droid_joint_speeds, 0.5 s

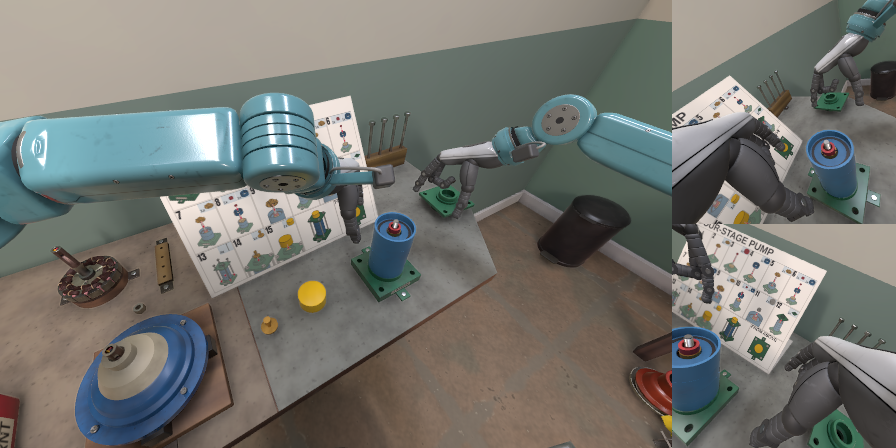R joints 86 70 -71 98 103 -57 3, 538 -301 141, -14 31 -94, 91 42 0, 60, tips 16 -4 125, 15 98 126, 6 44 74. L joints 107 11 -88 106 61 -68 88, 476 -112 187, -8 -29 -95, -95 32 -2, 48, tips 15 -3 125, 15 -89 125, 6 -43 74. Torso joints 227. Base. Camera 181 -16 482, 68 -14 -72, -20 -98 0

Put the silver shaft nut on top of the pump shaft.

[0.00, 0.00, 0.00, 0.00, 0.00, 0.00, 0.00, 0.38, 0.000, 0.000, 0.000, 0.000, 0.000, 0.000, 0.000, 0.000, 0.000, -0.04, 0.79, -0.07, 0.46, 0.30, 0.38, -1.05, 0.78, 0.000, -0.028, 0.000, 0.000, 0.026, 0.000, 0.000, 0.000, 0.000, 0.000, 0.000, 0.000, 0.000]
